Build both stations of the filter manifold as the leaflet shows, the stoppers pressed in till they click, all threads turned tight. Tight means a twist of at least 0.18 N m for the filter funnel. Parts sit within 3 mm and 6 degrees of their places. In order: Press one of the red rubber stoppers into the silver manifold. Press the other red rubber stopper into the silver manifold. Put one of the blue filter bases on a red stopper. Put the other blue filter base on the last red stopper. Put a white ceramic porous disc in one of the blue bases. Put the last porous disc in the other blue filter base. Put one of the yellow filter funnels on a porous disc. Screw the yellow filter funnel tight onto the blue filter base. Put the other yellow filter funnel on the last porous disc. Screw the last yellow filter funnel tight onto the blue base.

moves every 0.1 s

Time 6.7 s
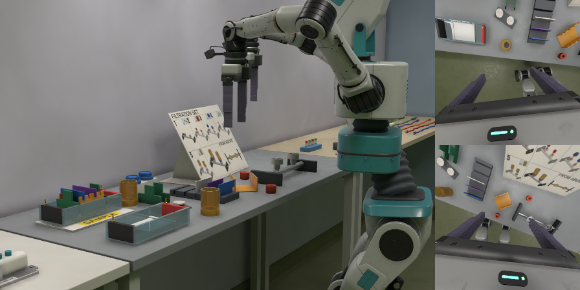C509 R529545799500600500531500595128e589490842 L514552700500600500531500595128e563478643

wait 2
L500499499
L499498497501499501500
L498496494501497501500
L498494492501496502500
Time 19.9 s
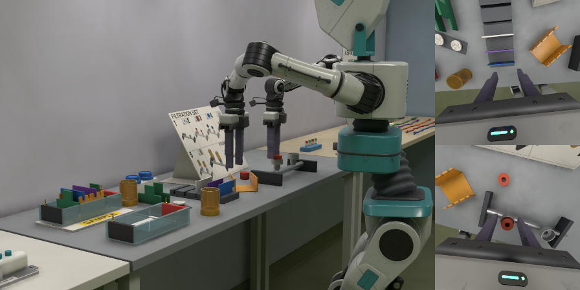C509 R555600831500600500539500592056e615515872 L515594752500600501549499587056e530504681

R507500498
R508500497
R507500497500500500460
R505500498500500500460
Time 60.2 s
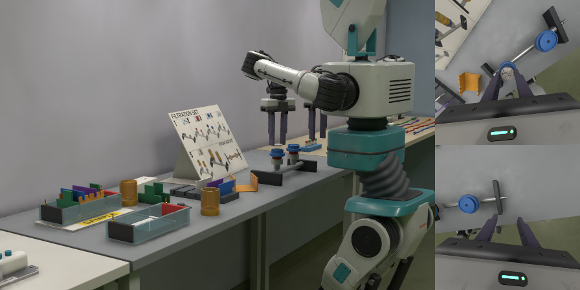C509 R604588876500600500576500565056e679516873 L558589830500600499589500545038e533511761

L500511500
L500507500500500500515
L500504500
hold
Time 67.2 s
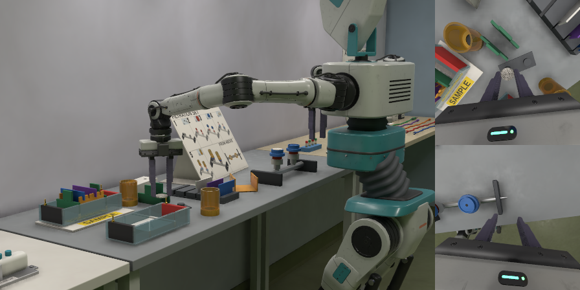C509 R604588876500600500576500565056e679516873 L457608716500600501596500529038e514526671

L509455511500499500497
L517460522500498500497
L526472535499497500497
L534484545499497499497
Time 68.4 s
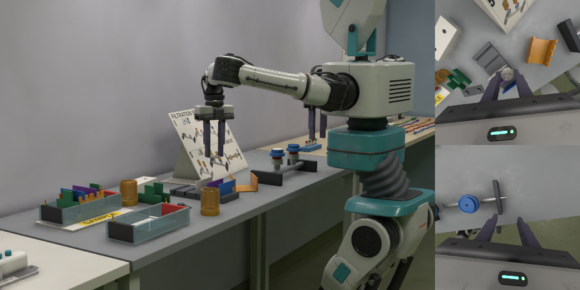C509 R604588876500600500576500565056e678516873 L500589773500600499590501544038e508513697

L539497551501497500497e501490546
L538496551501497500497e504491549
L538496551501496499500e507495549
L538496551501496499497e511496551
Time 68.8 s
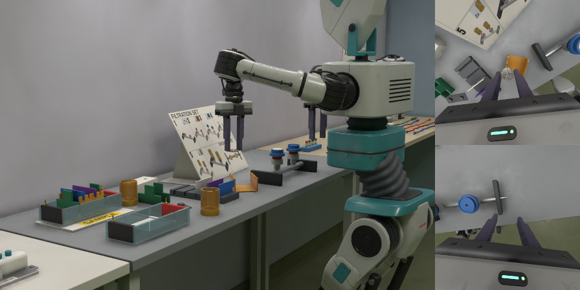C509 R604588876500600500576500565056e678515873 L517587796500600500587500548038e510510719

L538496551501496500497e516496552
L538495551501496500497e520497551
L538496550501496500497
L537496550501497500497
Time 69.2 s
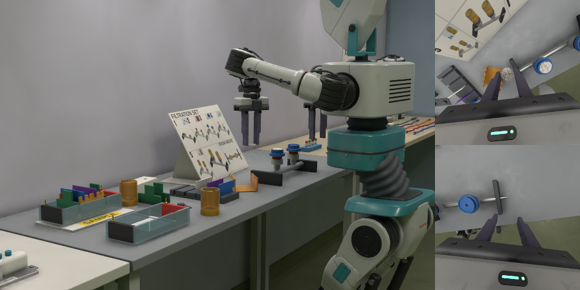C509 R604588876500600500576500565056e678515873 L534586818500600500584500554038e519509742

L536496547500497500500
L532497542500497500500e533502540
L523498530501498500500
L513498519
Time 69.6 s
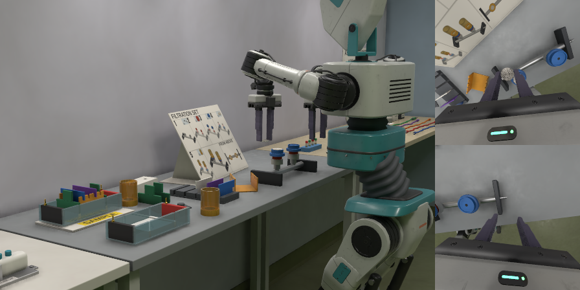C509 R604589876500600500576500565056e678515873 L546584834500600500582500557038e532510760

L505499508501499500500
L501500502
hold
L500500500
B500500499
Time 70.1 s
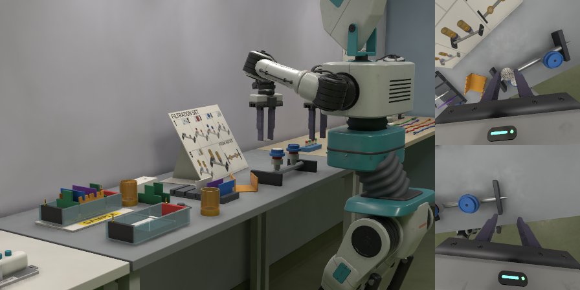C509 R604588876500600500576500565056e678515873 L547584836500600500582500557038e534511762

B501500490
B502500475
R501500501 B502500458
L501500501 B503500445
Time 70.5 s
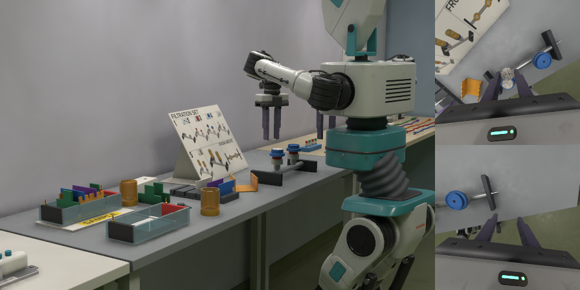C509 R613588878500600500580500560056e687515870 L553584842500600500586500551038e535511769

R502500500 B503500438
L501500501 B503500437
B503500443
B503500453
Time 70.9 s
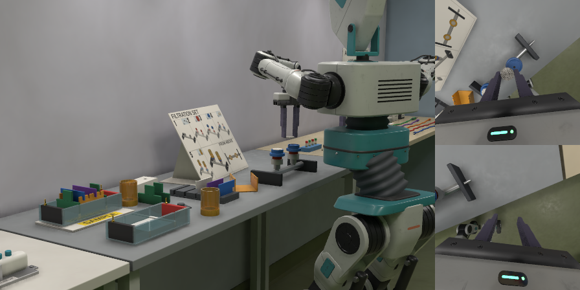C509 R640589880500600500591500542056e709516858 L574584857500600500594500533038e541511788

R499500500 B502500469
L498500499 B501500486
R498500500
hold
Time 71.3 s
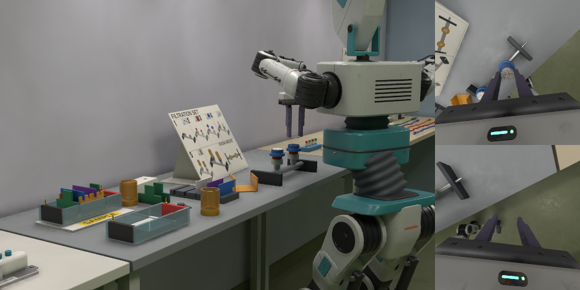C509 R644589880500600500592500539056e715516854 L578584859500600500596500529038e543511793

L500500500
hold
hold
hold
L499506501500500500497
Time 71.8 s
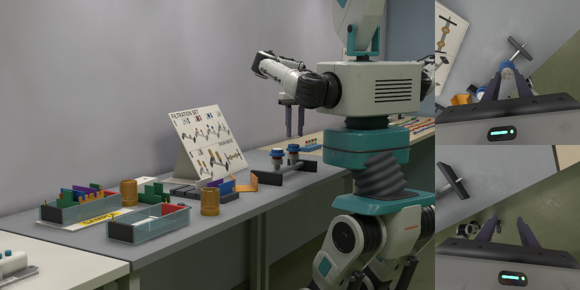C509 R644589880500600500592500539056e714516854 L578584859500600500596500529038e543511793

L498512501500500500497
L498516501500500500497
L499516500500500500497
L500513500500500500497
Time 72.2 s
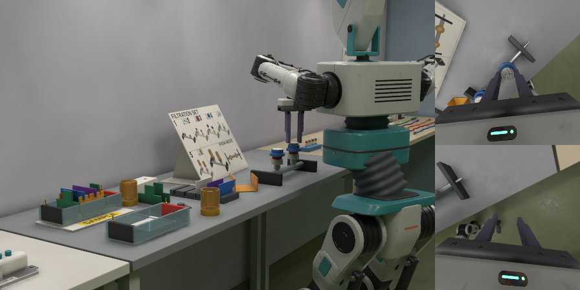C509 R644589880500600500592500539056e714516854 L577591860500600500596500529038e542514794

L500508500500500500515
L500504500
hold
hold
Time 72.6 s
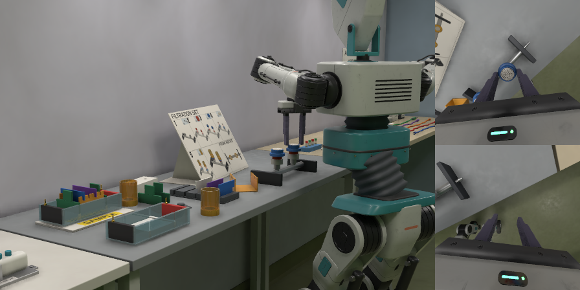C509 R644589880500600500592500539056e715515854 L577593860500600500596500529053e542516794

L500500500
L500493500
L500485500
L499482500
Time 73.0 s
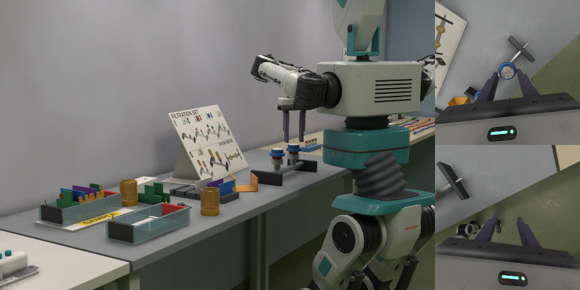C509 R644589880500600500592500539056e715516854 L577589860500600500596500529053e542514794

L500484500
L500490500
hold
hold
hold
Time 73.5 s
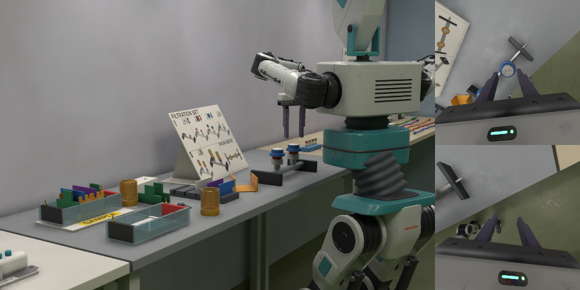C509 R644589880500600500592500539056e715516854 L577585860500600500596500529053e542512793

L494501494500498500523e494495497
L486501487500495500500
L472501478500491500500
L461502469500487500500
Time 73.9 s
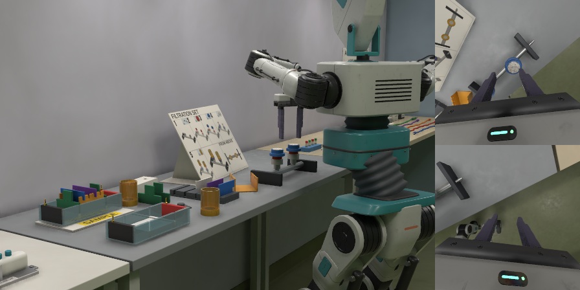C509 R644589880500600500592500539056e715516854 L573585856500600500594500534065e535510789

L454502462500484500500e455491465
L451502458499483500500e457490459
L450502457499483500500e459494455
L449503457499483500500e463498453
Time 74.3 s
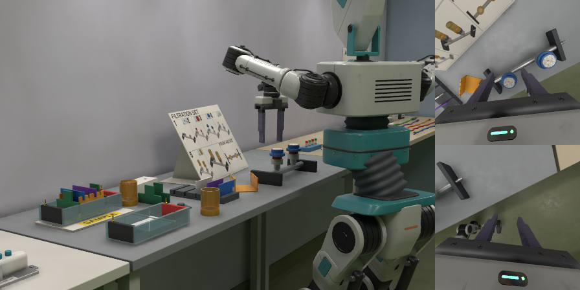C509 R644589880500600500592500539056e715515854 L550586836500600501581500558076e515507771

L449503457499483500500e468499451
L449502458499483500500e472502449
L449502458499483500500e477503449
L449503457499483500500e481505448
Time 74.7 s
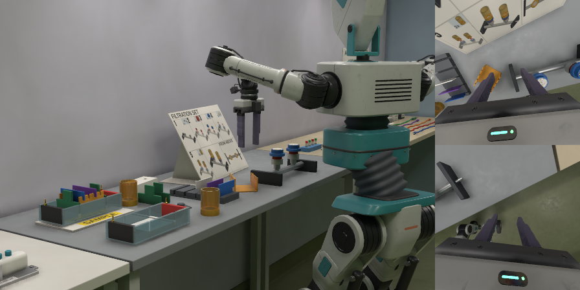C509 R644589880500600500592500539056e715516854 L527588818500600501563499577076e502507748

L450503457499483500500e485508447
L450502458499483501500e490509450
L449502458499483501500e494510452
L449502458499483500500e497511454
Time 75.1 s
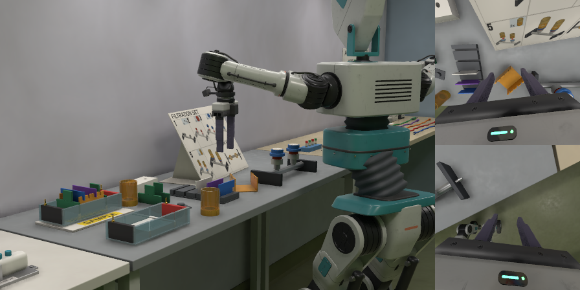C509 R644589880500600500592500539056e715516854 L505589799500600500541500591076e497511725

L449503457499483500500e500512456
L449503458499483501500
L450503458499483501500
L449502458499483501500
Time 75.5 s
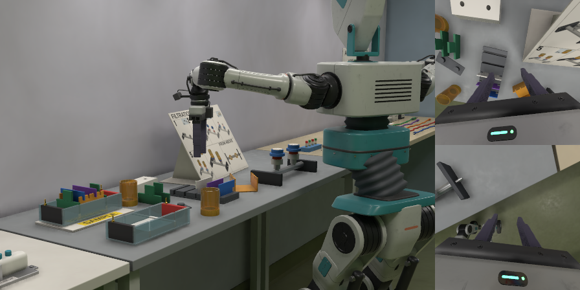C509 R644589880500600500592500539056e715516854 L483590780501600500516500599076e498518707

L449502458500483501500
L450503458500483501500
L449503458499483501500
L449503458499483500500e503501493
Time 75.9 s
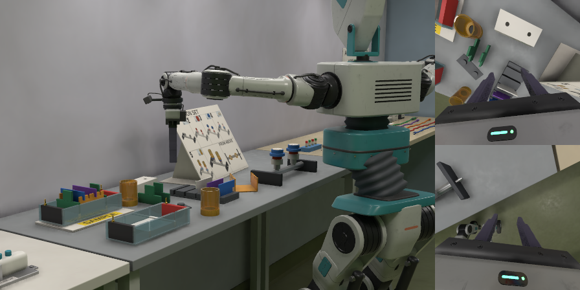C509 R644589880500600500592500539056e715516854 L460591761500600500489500599076e500523697

L449502458499483501500
L450502459500483501500
L453503461500484501500
L457502466499486501500
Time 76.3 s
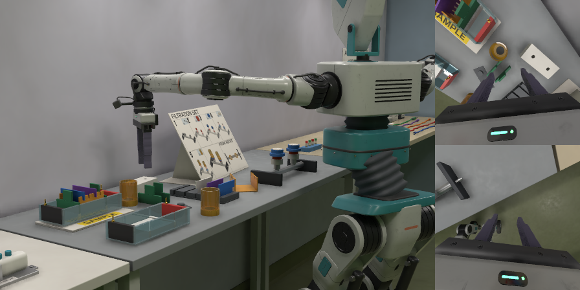C509 R644589880500600500592500539056e715516854 L439593742501600501464500593076e499523699

L468501476499490501500
L479500487499494502500
L489499495
hold
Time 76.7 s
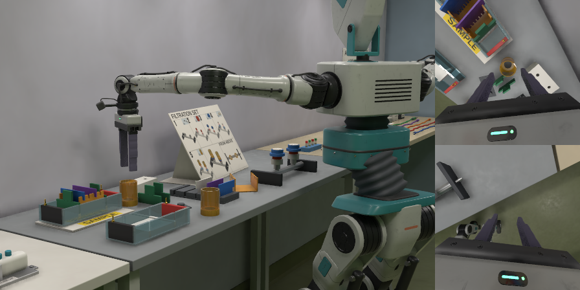C509 R644589880500600500592500539056e715516854 L429593735500600500454500589076e498522705

hold
L500500501500500500500
hold
hold
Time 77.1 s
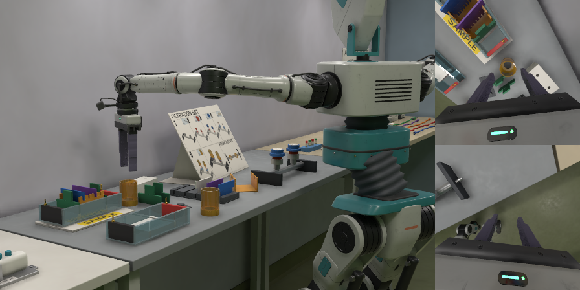C509 R644589880500600500592500539056e715515854 L429593735500600500455500589076e497522705

L500506501
L499513501501500500500
L498522500
L499527500
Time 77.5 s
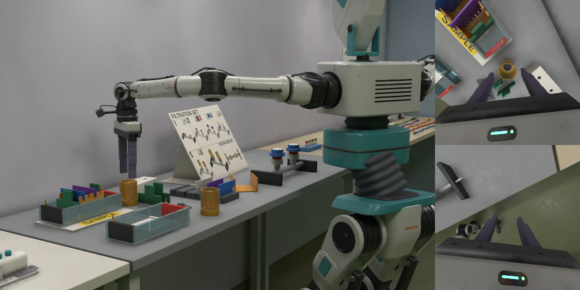C509 R644589880500600500592500539056e714515854 L428600735500600500455500589076e497524705

L500528501
L500526500
L499519500
L499512500500500501478
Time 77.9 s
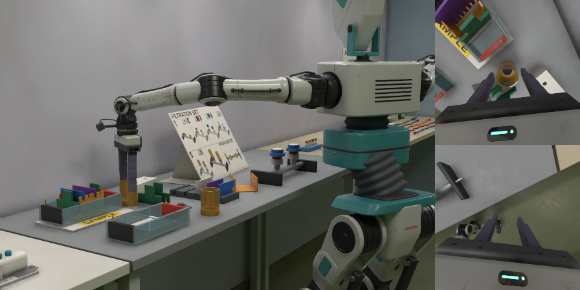C509 R644589880500600500592500539056e715515854 L428610735500600500454500589076e497527707

hold
L500501500500500500500
hold
hold
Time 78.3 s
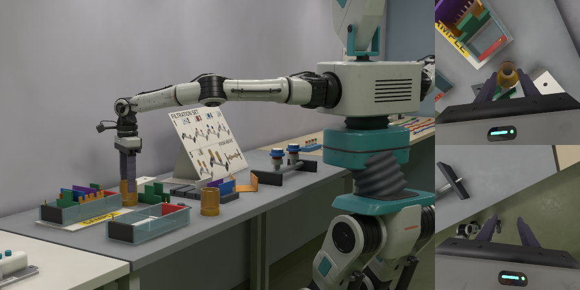C509 R644589880500600500592500539056e715515854 L428610735500600500454500589057e497528707

hold
R499500500500499500522 L500499500
R493501498503496502500 L500492500500500500496
R484502495507492504500 L500483500
R471504491513485507500 L501468500
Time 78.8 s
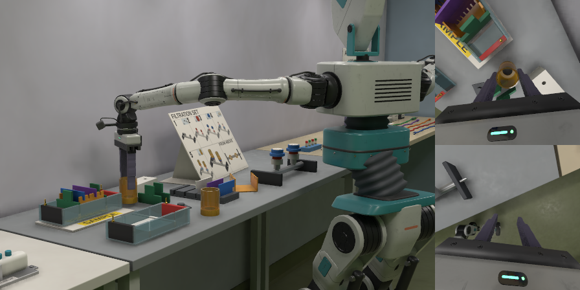C509 R641589879497600505590500544062e715516854 L428607735500600500455500589057e497527706

R457506487518479511500 L501456500
R446506482521474517500 L506452505
R439505479521470521500e503507500 L514455511
R436504476519469524500 L528466522e505490486
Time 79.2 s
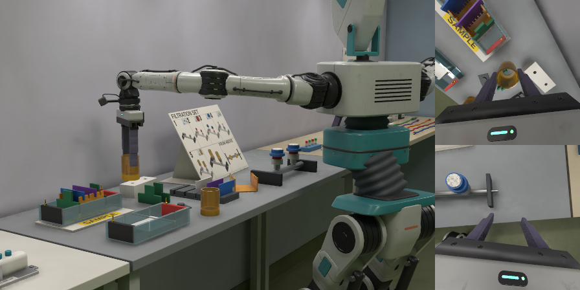C509 R619592872468591528567500575078e714518855 L431587738499600501454499589057e498522702

R436503474517469526500 L540478534
R441502474513472526500 L548489539
R449501475509475524500 L550495541
R464501481506481518500 L550498542
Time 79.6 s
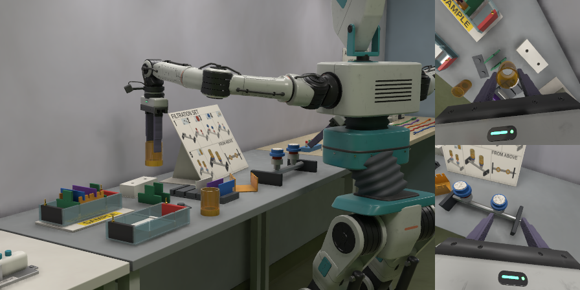C509 R593592860428566522529500596078e713526856 L450581753499600500455499589057e500522697

R479501489503488511500 L551499543
R490501496501495505500 L552499543
R497501499500499502500 L551498543e496489517
R500500501 L551498542e496485521
